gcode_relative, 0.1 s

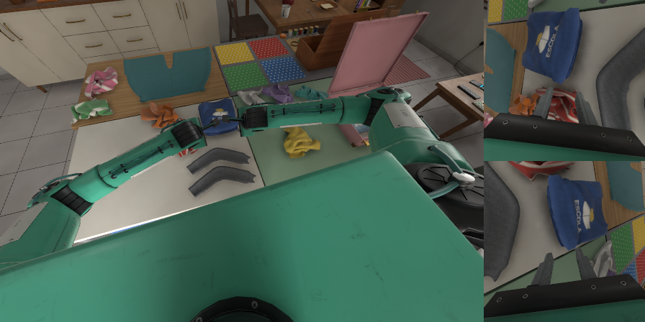R 584 -155 931, 61 13 -78, 79 -10 61, 40. L 586 11 932, 61 -18 -78, -79 -2 -61, 40. Base. Head -18 62. Camera 117 -20 1498, 44 -14 -88, -30 -95 0

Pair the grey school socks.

T1 G91 G1 X-8.0 Y-0.1 Z-0.2 A0.1 B3.0 C-1.4 S39.7
T2 G91 G1 X-7.7 Y5.0 Z-0.4 A0.4 B3.0 C1.2 S39.9
